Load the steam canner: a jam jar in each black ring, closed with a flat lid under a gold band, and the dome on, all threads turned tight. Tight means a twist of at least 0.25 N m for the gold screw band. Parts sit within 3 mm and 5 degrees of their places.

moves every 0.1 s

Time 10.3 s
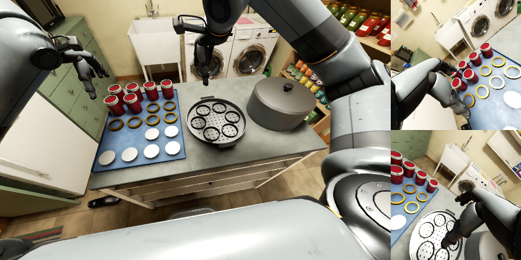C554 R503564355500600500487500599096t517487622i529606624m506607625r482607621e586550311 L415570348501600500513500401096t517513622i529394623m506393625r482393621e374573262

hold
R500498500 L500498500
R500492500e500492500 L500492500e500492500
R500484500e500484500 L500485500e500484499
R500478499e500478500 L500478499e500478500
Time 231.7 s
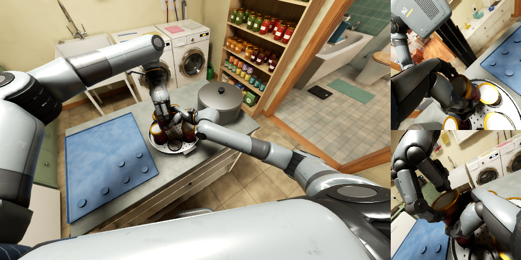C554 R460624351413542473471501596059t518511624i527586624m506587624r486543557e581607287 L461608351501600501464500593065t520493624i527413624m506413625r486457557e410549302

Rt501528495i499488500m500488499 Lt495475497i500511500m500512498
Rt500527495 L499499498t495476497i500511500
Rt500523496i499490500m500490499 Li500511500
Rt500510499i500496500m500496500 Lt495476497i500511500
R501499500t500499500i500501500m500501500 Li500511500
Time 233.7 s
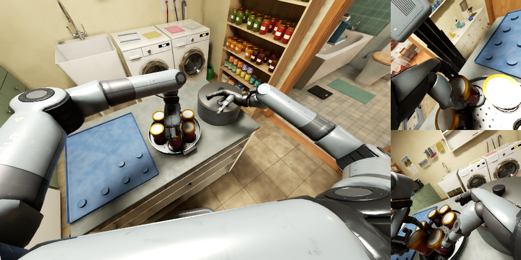C554 R522616371414542473470500595096t517487622i529604624m506607624r487540567e606586279 L470630341500600499490501600065t516493624i527413625m506412625r486457557e415559303

R509498503 Lt503472497i500513500m499515498
R502500501 Lt503468495i500514499m499517497
Lt503467495i500515499m499518497
Li500515499
Li500515499
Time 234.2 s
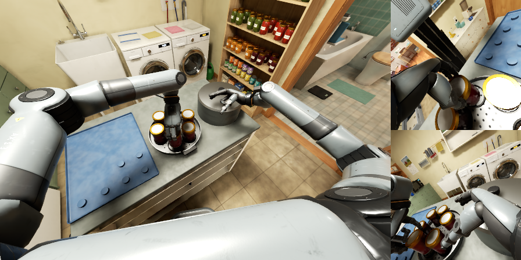C554 R523616372414542472470500595096t517487622i529604624m506607624r487540567e606586279 L470630341500600499490501600065t516493624i527413625m506412625r486457557e415559303

hold
hold
L497507498501500499500t503469495i500514499m499517497
L495515497
L496515497
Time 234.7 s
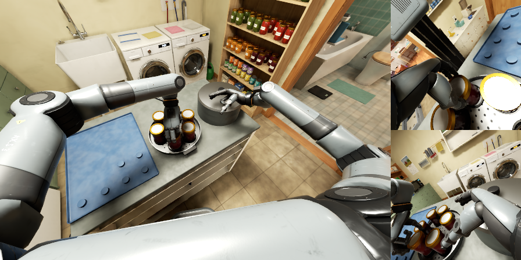C554 R523616372414542472470500595096t517487622i529604624m506607624r487540567e606587279 L469634340501600500490500600065t516493624i527413625m506412625r486457557e414561303

L498510499t502471496i500513499m499516497
L500508499t502473497i500512500m499515498
L500507499t502475498i500511500m499514498
Lt502476498i500511500m499514498
Lt502477498i500511500m499513498
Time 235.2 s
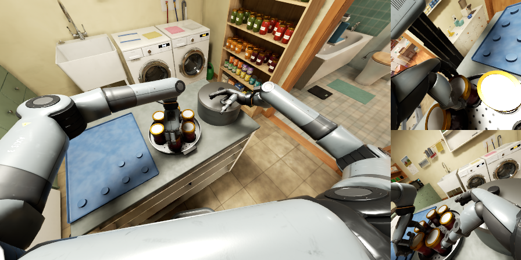C554 R523616372414542472470500595096t517487622i529604624m506607624r487540567e606587280 L468637341501600500490500600065t516494624i527413625m506412625r486457557e414563303

Lt502474497i500511500m499514498
Lt503471497i500513500m499515498
R500499502501500498500t500505502i500498501m500496501 L500503499t502477498i500510500m499512499
R503495515504500487500t500511502i499492501m500490501 L500502499t501492500i500503500m500504500
R507491531508501475500t500513501i499489500m500487500 Lt500501500i500499500m500499500
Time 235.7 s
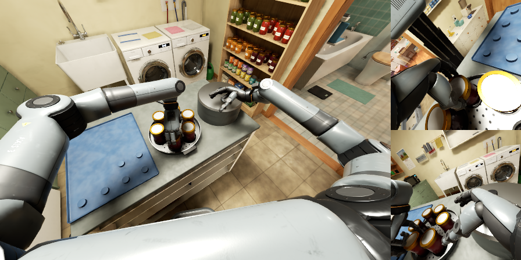C554 R525615376420554474470500595087t517495624i528598625m506600625r487540567e606584282 L468637341501600500490500600066t516495624i527413625m506412625r486457557e414563303

R510488546512502463500t500511500i499489500m500489500 L499502500t500501500
R512489554515502456500t500510500i499490500m500489500 Lt500501500i500498500m500498500
R512492556515503454500t500505500i500498500m500497500 L499499500t500501500i500497500m500498500
R510498553514503455500t500515500i499493500m500492499r500500498 L499494500500498500500t500506500i501494500m500494500r500501501
R508502543512502463500t500502500i500498500m500497500r500500501 L495483500500489500500t500506500r500501505e487488496
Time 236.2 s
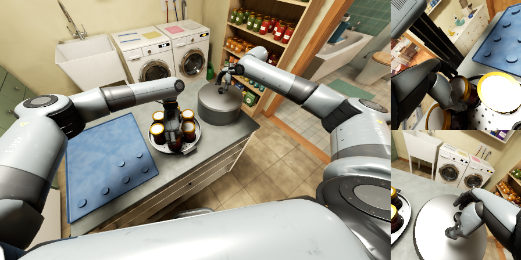C554 R533614404482598494473501596058t517512624i527586625m506587624r487540566e594568303 L468636340501600500487500599077t516500624i528407625m506406625r487458557e413563303

R505503530509501474500t500508500i500497500m500495500r500500499 L487473500500478500500m500497500r500503507e472483489
R502503514505501486500t500495500i500501500m500500501r500500501 L473474501500466500500t501501500r500502507e460484481
R500501503m500501500 L462481501500457500500r500501505e449486469
L455489500500453500500e448487462
L452494500500452500500t500499500e451488457
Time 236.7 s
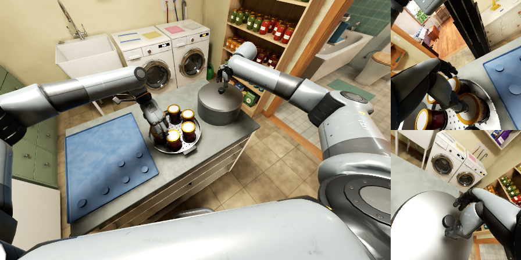C554 R535614410500600499475501597062t517508624i527586625m506586625r487540567e587567309 L450625341499600501425499566081t517502623i528406625m506405625r487460566e392555291

L451495502500452499500e458485455
L452495502500452499500
R501500500 L452495501500453500500
L452495501500453500500
L453497501500454499500
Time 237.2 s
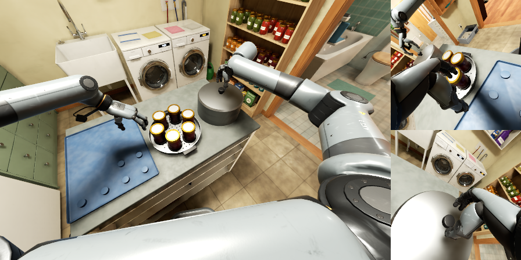C554 R535614410500600500475500597062t517508624i527586625m506586625r487540567e587567309 L424623343499600500402499481080t517501624i528406625m506405625r487460566e373546265

L456497501500457499500e488482460
L466499501500466500500
L477499501500476500500
L489500500500488500500
hold
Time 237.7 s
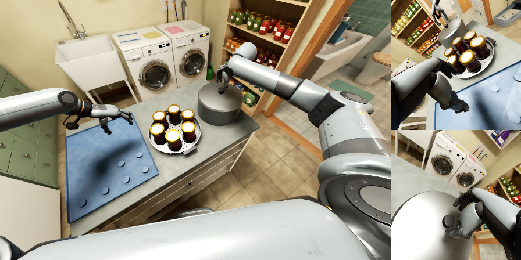C554 R535615410500600500475500597062t517508624i527586625m506586625r487540567e587567309 L411623344500600500421500439080t517501623i528406625m506405625r487460566e369541252

hold
L500500500
hold
R501506500
R501516500
R501521500
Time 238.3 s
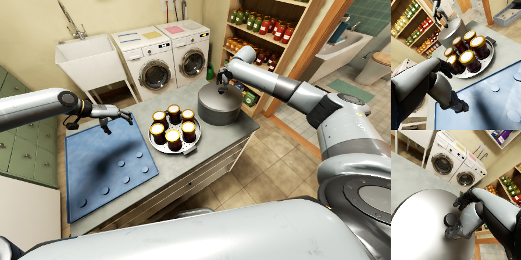C554 R536619410500600499475501597062t517508624i527586625m506586625r487540567e587568309 L411623344500600500421500439080t517501623i528406625m506405625r487460566e369541252

R501518500
R500514500
R500512499
R500508499
hold
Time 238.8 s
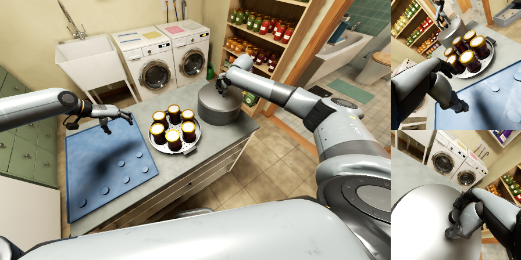C554 R536626410500600499475501597062t517508624i527586625m506586625r487540567e586572308 L411623344500600500421500439080t517501623i528406625m506405625r487460566e369541252

hold
R500500500
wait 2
Rt500502500i500499500m500497500
Rt500508500i499493500m500492500
Rt500511500i499490500m500488500
Rt500511500i499490500m500488500
Rt500510500i499488500m500488500
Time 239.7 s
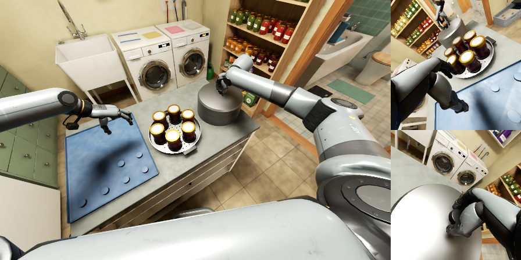C554 R536626410500600500475500597042t517518624i526577625m506575625r487540567e586572308 L411623344500600500421500439080t517501623i528406625m506405625r487460566e369541252

Rt500510500i499488500m500489500
Rt500509500i499493500m500500499
Rt500505498i500496498m500497498
Rt501517495i499491497m500491496r500500498
Rt502526491i499486495m500485495r500500497 L500500500
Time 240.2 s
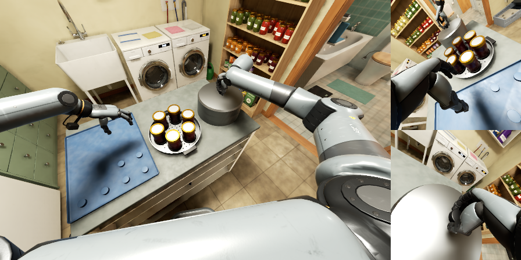C554 R536626410500600499475501597031t517523624i526570625m506570624r487540566e586572308 L411623344500600500421500439080t517501623i528406625m506405625r487460566e369541252

Rt502521494i499488497m500488496r500500497
Rm500489497r500500497
R501496500r500500497
R501483500501501500500r500500497
R500468500t502522494m500488496r500500497
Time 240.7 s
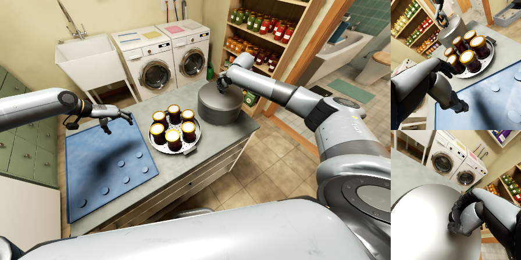C554 R536622410500600500475500597030t517523623i526569625m506570625r487540561e587571307 L411623344500600500421500439080t517501623i528406625m506405625r487460566e369541251

R498455499500502500500t502525492i499487496m500487495r500500497e504479502
R494450495500503500500t503528491i499485496m500485494
R489450491500503500500t503529490r500501498
R482456487500503500500
R474466482500503500500r500501499
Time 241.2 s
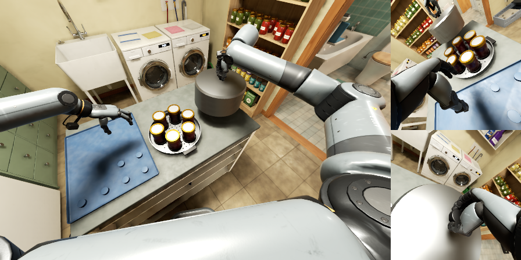C554 R530598406500600500481500598029t517524623i526569625m506570625r487541557e588562309 L411623344500600500421500439080t517501623i528406625m506405625r487460566e369541251

R467477477500503500500
R462485473500503500500r500501499
R461490472500503500500
R461494472499503500500e489497507
R460495472499503500500
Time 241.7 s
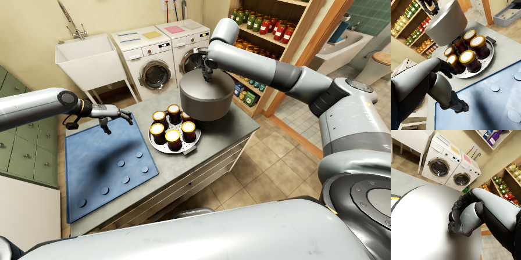C554 R509592392500600500486500599029t517524623i526569625m506570625r486542556e584560312 L411622344500600500421500439080t517501623i528406625m506405625r487460566e369540251

R461496472500503500500
R461497472500503500500
R461497472500503499500
R461497472500503500500
R461498472500503500500
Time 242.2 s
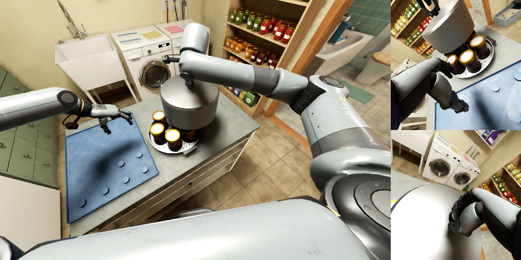C554 R488592378500600500493500600029t517524623i526569625m506570625r486542556e574561317 L411622344500600500421500439080t517501623i528406625m506405625r487460566e369540251

R461499471500503500500
R461498471500503500500e470499508
R462498473500503500500e469497507
R469498478e473498505
R478499483499501500500e480499503
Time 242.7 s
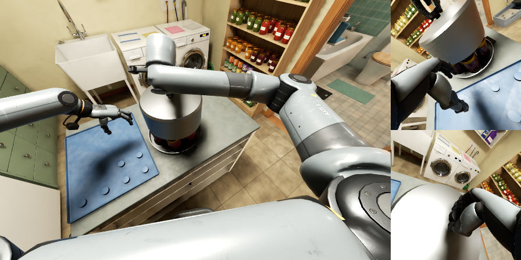C554 R469592365500600500497500600029t517524623i526569625m506570625r486542556e559562321 L411623344500600500421500439080t517501623i528406625m506405625r487460566e369541252

R489498491
R497498497
R501498499500500500500
hold
hold
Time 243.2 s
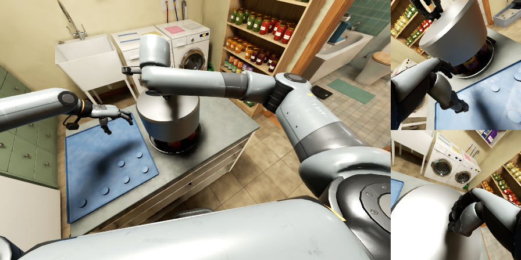C554 R467592363500600499498501600029t517524623i526569625m506570625r486542556e555562321 L411623344500600500421500439080t517501623i528406625m506405625r487460566e369541251

hold
hold
hold
R502511502
R502524504
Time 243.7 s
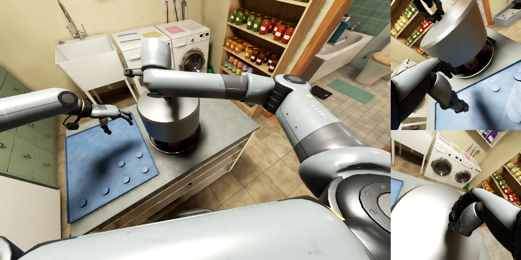C554 R467596364500600499498501600029t517524623i526569625m506570625r486542556e556563321 L411623344500600500421500439080t517501623i528406625m506405625r487460566e369541252

R501532503
R500533501t504529491i499484495m500484494
R500532499
R500529499e502511497
R501523499e501508498
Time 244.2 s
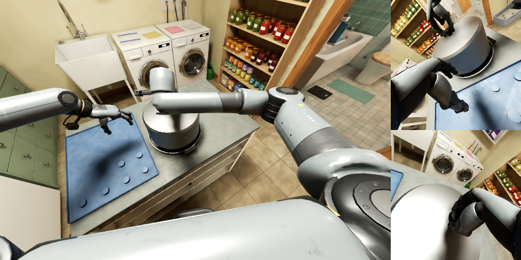C554 R467614365500600499498501600029t517523623i525568625m506569625r486542556e557571319 L411623344500600500421500439080t517501623i528406625m506405625r487460566e369541251

R501518499e502507498
R500514499e499505499
R500513499t504528491i499486496m500486495
R500506499
R500501499
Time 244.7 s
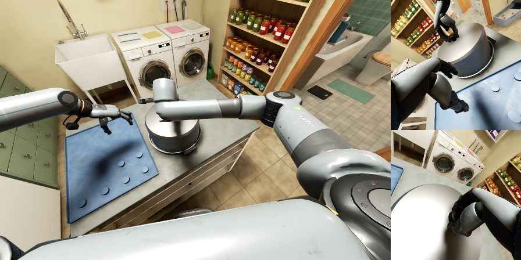C554 R467621365500600499498501600029t517523623i525569625m506569625r486542556e557574318 L411623344500600500421500439080t517501623i528406625m506405625r487460566e369541251

hold
hold
hold
R500501499
R499505498
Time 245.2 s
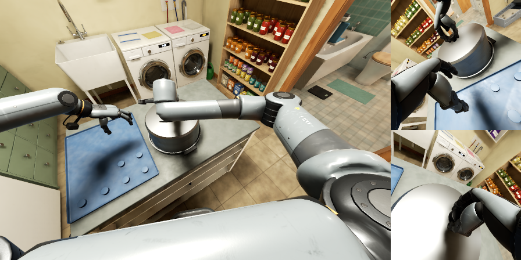C554 R467622364500600499498501600029t517523623i525569625m506569625r486542556e557574318 L411623344500600500421500439080t517501623i528406625m506405625r487460566e369541251

R499507498
R500505499
hold
R501503500
hold
Rt503529490i499485495m500485494
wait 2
R501504500t501515497i499492499m500492498
R501503500t500500501i500500501m500500501
R501502499t500499500i500501500m500501500
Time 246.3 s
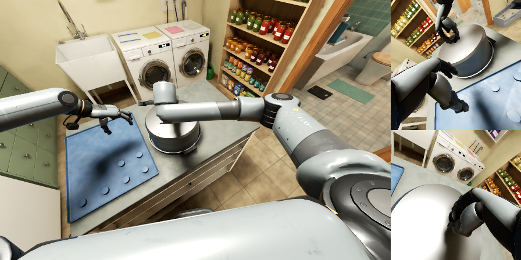C554 R467623365500600500498500600031t517522624i526569625m506570625r486542556e556575319 L411623344500600500421500439080t517501623i528406625m506405625r487460566e369541252

R500502499t500499500i500502500m500502500
R500501500t500499499i500502499m500502499
R500498500t500498500i500502500m500502500
Rt500492500i501508500m500508500r500499504
R501495499t500488500i501513500m500512500r500498506
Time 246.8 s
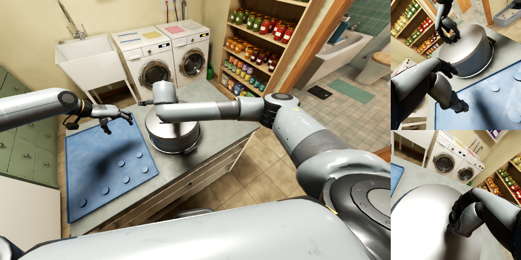C554 R466623364500600500498500600040t517518624i526574625m506574625r487542557e556575318 L411623344500600500421500439080t517501623i528406625m506405625r487460566e369541252

R501483499t500485500i502516500m500516500r500498507
R501470498r500499506
R502462490e503484504
R504461480r500500502e505482504
R506463472r500500501
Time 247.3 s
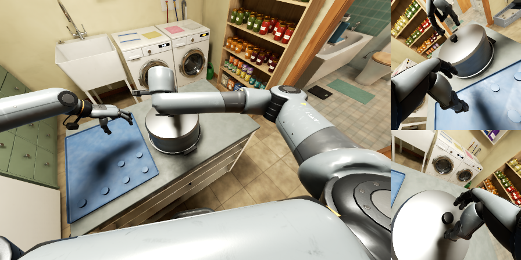C554 R468607360500600500498500600070t517503624i527589625m506590625r487540566e558569320 L411623344500600500421500439080t517501623i528406625m506405625r487460566e369541251

R507468467
R507474471t500501500
R505481479
R503490488
hold
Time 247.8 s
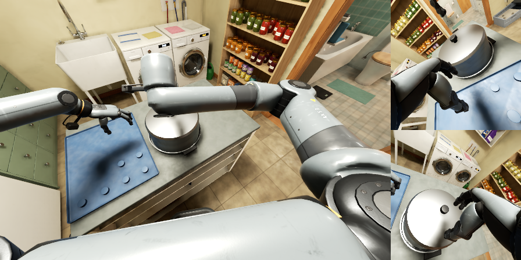C554 R470595347500600500498500600070t517503624i527590625m506590625r487540566e560566320 L411623344500600500421500439080t517501623i528406625m506405625r487460566e369541252

hold
hold
hold
hold
hold
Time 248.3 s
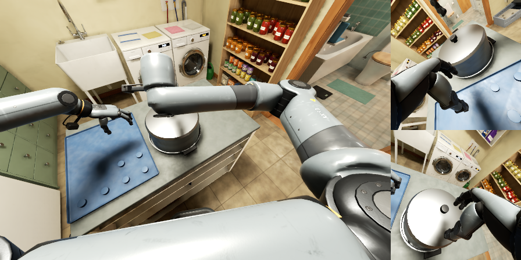C554 R470595347500600500498500600070t517503624i527590625m506590625r487540566e560566320 L411623344500600500421500439080t517501623i528406625m506405625r487460566e369541252

hold
hold
hold
hold
hold
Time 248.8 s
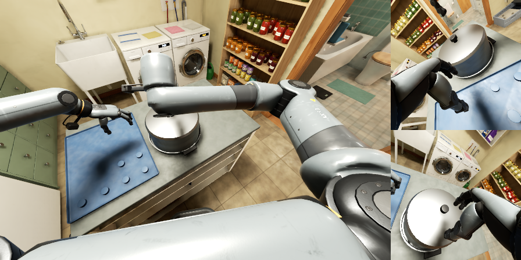C554 R470595347500600499498501600070t517503624i527590625m506590625r487540566e560566320 L411623344500600500421500439080t517501623i528406625m506405625r487460566e369541252

done
